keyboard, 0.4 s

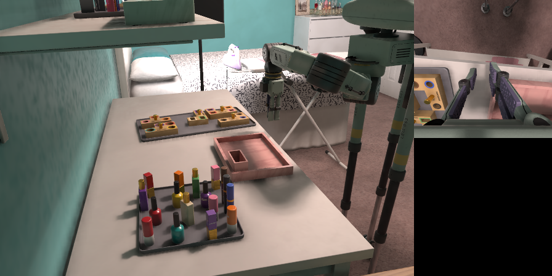R 239 459 1283, 0 100 0, 27 0 -96, 26. Base. Camera 1344, -2 39 92, 100 4 0

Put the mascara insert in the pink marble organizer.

B 50 -74 0.1
